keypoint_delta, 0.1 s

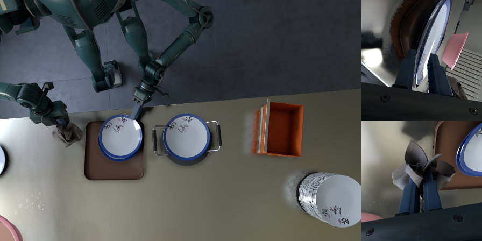R -465 1039 126, 6 95 -30, 98 1 22, 7. L -211 1156 172, -44 40 -80, -20 -91 -35, 19. Base. Camera 2000, -2 99 13, 100 2 0

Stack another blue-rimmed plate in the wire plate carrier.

R500500500504500501496500499 L491510494500497499500497499 B500500500
